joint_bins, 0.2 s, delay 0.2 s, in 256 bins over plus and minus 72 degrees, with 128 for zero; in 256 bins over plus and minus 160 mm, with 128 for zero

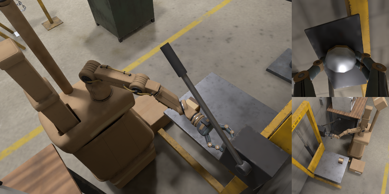R joints 60 87 41 58 -55 -95, 270 -584 870, 0 -100 0, 98 0 21, 50, tips 0 -33 122, 10 32 123, -10 31 123. Torso joints 354. Camera -92 -675 1619, 30 51 -80, 76 -64 -12

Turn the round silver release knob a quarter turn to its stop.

128 128 128 128 128 128 87 128 106 137 128 147 134 128 146 134 128
